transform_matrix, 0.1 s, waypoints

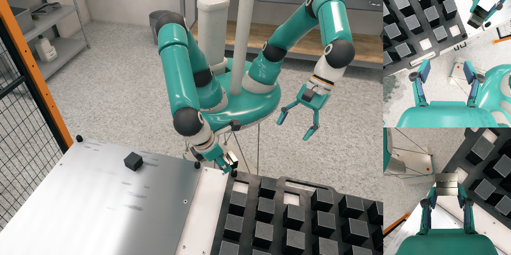R 448 -338 101, 5 45 -89, 99 -11 0, 45. L 505 -134 189, 8 -46 -88, -95 -30 8, 74. Camera 856 -659 747, -63 34 -70, 48 88 -1
right matrix: 0.093 0.994 0.050 0.448 0.884 -0.105 0.455 -0.338 0.458 0.002 -0.889 0.101; gripper: 0.045
left matrix: 0.305 -0.949 0.078 0.505 -0.833 -0.305 -0.462 -0.134 0.462 0.076 -0.884 0.189; gripper: 0.074

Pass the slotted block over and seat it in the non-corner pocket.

right matrix: 0.053 0.998 0.033 0.477 0.884 -0.062 0.464 -0.291 0.465 0.005 -0.885 0.106; gripper: 0.035
left matrix: 0.160 -0.986 0.040 0.513 -0.842 -0.158 -0.516 -0.140 0.515 0.049 -0.856 0.182
